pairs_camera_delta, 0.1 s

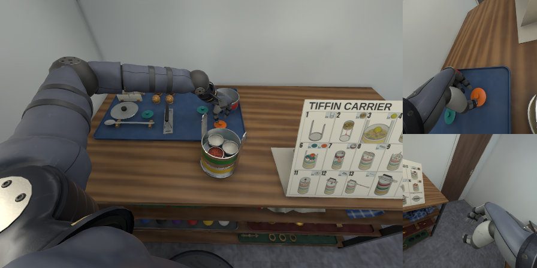R 556 305 22, 18 40 90, 85 -52 6, 26, tips 15 26 124, 24 67 125, 6 67 125, -10 40 66, -21 39 59. L 81 -67 710, 0 66 75, -80 44 -39, 14, tips 15 -27 125, 15 -68 126, 6 -44 74, -10 -40 66, -22 -39 59. Head 30 49. Camera 542, 0 -66 -75

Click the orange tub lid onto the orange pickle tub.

R: position x=+0 y=+0 z=+0 rotation rx=+0.0 ry=+0.0 rz=-0.1 thumb thumb_x=+0 thumb_y=+0 thumb_z=+0 index index_x=+0 index_y=-1 index_z=+0 middle middle_x=+0 middle_y=+0 middle_z=+1 ring ring_x=+0 ring_y=+0 ring_z=+0 little little_x=+0 little_y=+0 little_z=+0 | L: position x=+0 y=+11 z=+12 grip=-1 thumb thumb_x=+0 thumb_y=+0 thumb_z=+0 index index_x=+0 index_y=+0 index_z=+0 middle middle_x=+0 middle_y=+0 middle_z=+0 ring ring_x=+0 ring_y=+0 ring_z=-1 little little_x=+0 little_y=+0 little_z=+0
